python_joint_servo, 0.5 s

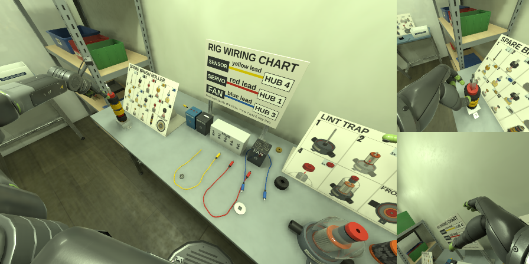R joints 152 25 145 128 112 96 85, 412 -296 438, 46 89 0, 82 -42 39, 96, tips 15 -12 123, 21 106 124, 4 106 125, -13 107 122, -28 104 102. L joints 98 72 -111 59 -99 36 -110, 560 666 221, 46 -23 -86, -45 -89 0, 21, tips 14 -22 124, 15 -71 125, 7 -45 63, -10 -43 56, -22 -42 51. Torso joints 389. Base. Head 17 46. Camera 69 26 632, 67 21 -72, 30 -95 0
right.servo_j([2.660, 0.439, 2.529, 2.239, 1.951, 1.676, 1.476])
right.gripper.move(0.096)
right.move_thumb(0.015, -0.012, 0.123)
right.move_index(0.021, 0.106, 0.124)
right.move_middle(0.004, 0.106, 0.125)
right.move_ring(-0.013, 0.107, 0.122)
right.move_little(-0.028, 0.104, 0.102)
left.servo_j([1.717, 1.264, -1.932, 1.034, -1.735, 0.630, -1.919])
left.gripper.move(0.021)
left.move_thumb(0.014, -0.022, 0.124)
left.move_index(0.015, -0.071, 0.125)
left.move_middle(0.007, -0.045, 0.063)
left.move_ring(-0.010, -0.043, 0.056)
left.move_little(-0.022, -0.042, 0.051)
torso.move(0.389)
base.move(0.000, 0.000, 0.000)
head.move(0.301, 0.798)

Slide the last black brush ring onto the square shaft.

right.servo_j([2.659, 0.440, 2.529, 2.237, 1.951, 1.676, 1.477])
left.servo_j([1.839, 1.461, -1.884, 1.350, -1.988, 0.826, -1.705])
left.gripper.move(0.034)
left.move_thumb(0.014, -0.014, 0.124)
left.move_index(0.015, -0.080, 0.125)
left.move_middle(0.007, -0.044, 0.074)
left.move_ring(-0.010, -0.039, 0.064)
left.move_little(-0.021, -0.039, 0.058)
